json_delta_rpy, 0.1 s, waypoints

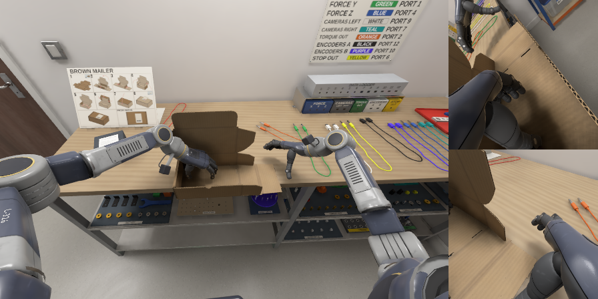R 565 -249 940, -14 51 -85, 96 27 0, 96, tips 15 -36 107, 21 129 107, 3 130 109, -12 128 107, -30 122 87. L 552 45 907, 7 0 -100, 4 100 0, 72, tips 14 -3 125, 21 -90 125, 4 -90 126, -13 -90 122, -28 -92 108. Base. Head -5 44. Camera 116 -8 1470, 71 -6 -70, -9 -100 0

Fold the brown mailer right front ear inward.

{"right": {"position": {"x": 2.3, "y": 3.8, "z": -2.0}, "rotation": {"roll": -0.1, "pitch": 0.2, "yaw": 0.0}, "thumb": {"thumb_x": 0.4, "thumb_y": -0.8, "thumb_z": -0.8}, "index": {"index_x": -0.1, "index_y": 0.2, "index_z": -0.3}, "middle": {"middle_x": 0.0, "middle_y": 0.8, "middle_z": -0.7}, "ring": {"ring_x": 0.0, "ring_y": 2.0, "ring_z": -1.9}, "little": {"little_x": -1.0, "little_y": 2.6, "little_z": -3.4}}, "left": {"position": {"x": 0.0, "y": 0.0, "z": -2.0}, "rotation": {"roll": -0.1, "pitch": -0.1, "yaw": 0.0}, "thumb": {"thumb_x": 0.1, "thumb_y": 0.5, "thumb_z": -0.4}, "index": {"index_x": 0.0, "index_y": -0.3, "index_z": -0.1}, "middle": {"middle_x": 0.1, "middle_y": 0.7, "middle_z": 0.0}, "ring": {"ring_x": 0.0, "ring_y": -0.2, "ring_z": 0.0}, "little": {"little_x": 0.4, "little_y": 0.2, "little_z": 0.5}}, "base": {"forward": -0.2, "left": -0.2, "turn_left": 0.0}}
